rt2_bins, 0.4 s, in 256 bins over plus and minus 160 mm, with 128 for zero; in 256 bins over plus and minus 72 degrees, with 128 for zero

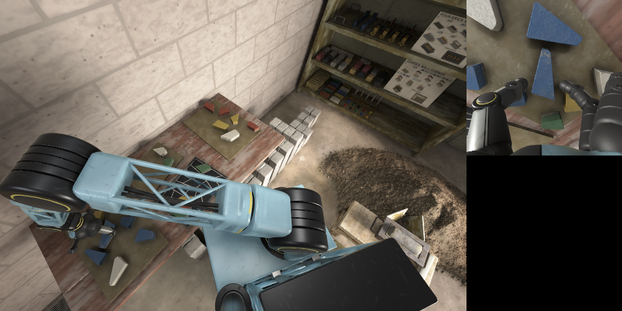R 352 707 75, 1 2 -100, 40 92 2, 62, tips 0 -44 176, 30 122 159, 0 41 178, -30 124 157. Base. Camera 5 182 1024, 49 -17 -85, -32 -95 0

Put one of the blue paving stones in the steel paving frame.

0 128 128 111 128 128 128 175 128 132 128 128 128 128 128 124 128 128 128 128 128 128 128
